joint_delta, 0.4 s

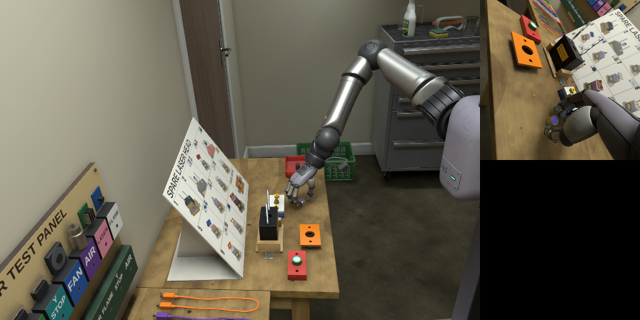R joints 138 59 11 125 -136 -21 66, 441 -201 23, 0 0 -100, 92 40 0, 28, tips 13 19 104, 18 60 105, 3 60 105, -11 60 102. Torso joints 748. Base. Camera 586 770 734, 3 -87 -49, -100 2 -10

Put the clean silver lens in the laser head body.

R500500500500500500500486t500507500i500492500m500491500r500492500 B500500500
